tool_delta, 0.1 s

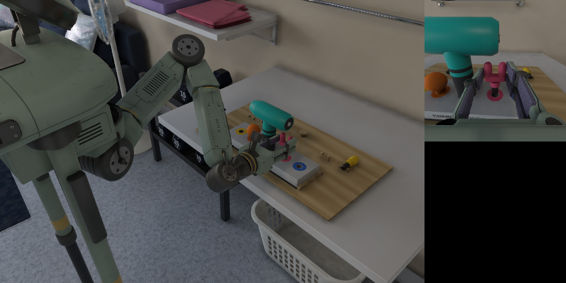R 178 627 848, 74 9 67, 67 -1 -74, 43. Base. Camera 738, -3 59 81, 100 5 0

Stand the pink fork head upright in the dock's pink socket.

R495500499500501501491 B500500500
